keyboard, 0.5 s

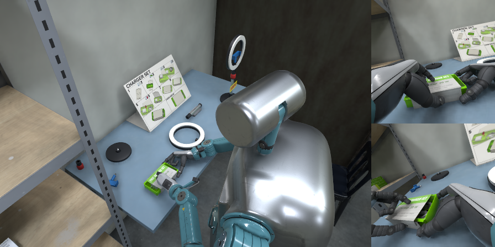R -88 1027 804, -53 39 -75, -82 0 58, 59, tips 16 -2 125, 16 99 126, 6 45 63. L -105 1000 737, -8 75 66, 86 39 -34, 31, tips 15 -15 125, 15 -78 125, 7 -43 74. Base. Camera 1037, -1 67 74, 100 1 0

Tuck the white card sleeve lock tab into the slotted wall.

R> x15 L> d2 f5 s1 i2 j5 x16
